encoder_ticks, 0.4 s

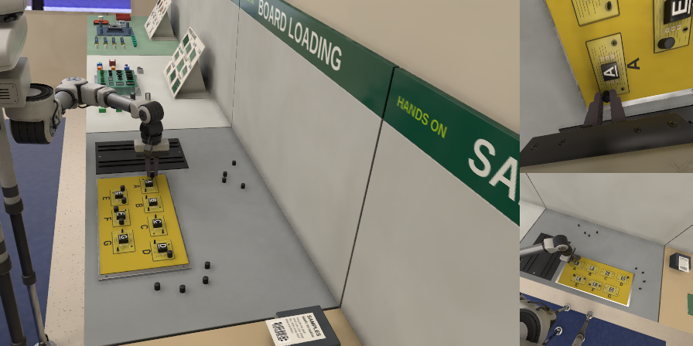R joints -79 86 89 133 92 94 36, 583 74 890, 0 0 -100, -100 0 0, 13. Torso joints 635. Base. Camera 439 -1419 1729, 30 82 -48, 95 -29 9
1154,3029,3058,3561,3092,3114,2454,13,635,0,0,2048

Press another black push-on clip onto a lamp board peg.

1154,3020,3083,3559,3116,3103,2456,0,634,0,0,2048
